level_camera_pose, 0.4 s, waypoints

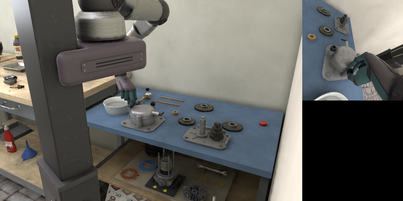R -108 484 1142, 0 100 0, 53 0 -85, 13, tips 16 32 124, 24 61 125, 5 60 124, -10 42 56, -22 42 51. Base. Camera 572, -1 38 92, 100 1 0
R473621535500600500553500415013t500500500i500500500m500500500r500500500l500500500 B500500500

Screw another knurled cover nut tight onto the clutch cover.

R474621536500600500455500411000t506531486i497484494m500488494r499502499
